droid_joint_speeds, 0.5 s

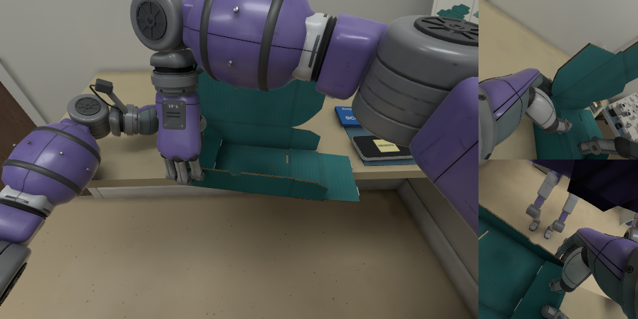R joints 127 1 -88 69 107 -98 -104, 502 73 829, 32 -5 -95, -94 9 -32, 45, tips 12 17 124, 22 76 125, 4 78 125, -12 79 122. L joints 77 29 -27 70 107 -68 20, 605 76 819, -38 -90 -21, -92 34 20, 50, tips 19 -14 124, 21 -79 126, 4 -80 126, -12 -80 122. Torso joints 263. Base. Head 0 47. Camera 207 0 1144, 68 0 -73, 0 -100 0

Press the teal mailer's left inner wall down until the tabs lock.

[0.00, 0.15, 0.12, 0.13, 0.05, 0.24, 0.61, 0.51, 0.006, -0.005, 0.000, 0.000, 0.007, 0.000, 0.000, 0.000, 0.000, 0.000, 0.000, 0.000, 0.00, 0.00, 0.00, 0.01, 0.00, 0.00, 0.01, 0.49, -0.006, 0.001, -0.001, 0.000, 0.000, 0.000, 0.001, -0.002, 0.000, -0.002, -0.001, 0.000, -0.004, 0.000, 0.000, 0.000, 0.00, 0.00]
